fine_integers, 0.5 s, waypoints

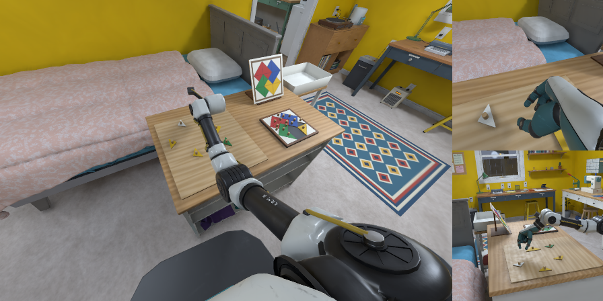R 745 -160 70, 28 46 -84, 84 -54 -1, 12, tips 15 28 125, 15 65 126, 7 44 74, -9 40 66, -21 39 60. Base. Camera 125 -34 579, 55 -27 -79, -39 -92 5
74515,-16028,7007,-24391,-13270,-6982,1201,1490,2758,12485,1533,6545,12559,663,4372,7419,-949,4049,6566,-2101,3872,5984,0,0,0

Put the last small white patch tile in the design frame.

77552,-7430,5595,-23867,-13691,-7275,1205,1505,2753,12483,1524,6571,12559,660,4365,7421,-951,4054,6565,-2079,3866,5989,-4,-1,0
